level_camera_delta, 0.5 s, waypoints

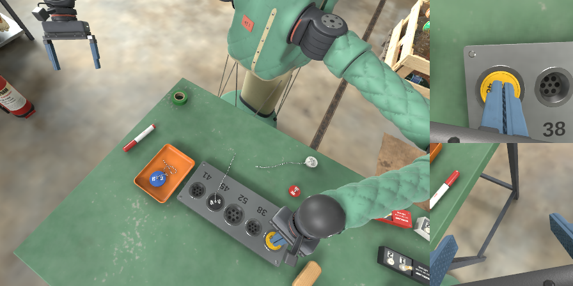R -396 537 530, 7 79 -61, -99 0 -11, 110. L 216 672 38, -19 97 -18, -67 0 74, 1. Camera 1590, 6 89 45, 100 -7 0

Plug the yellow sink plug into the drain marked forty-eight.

R500500501500500500500 L500499501500500500515
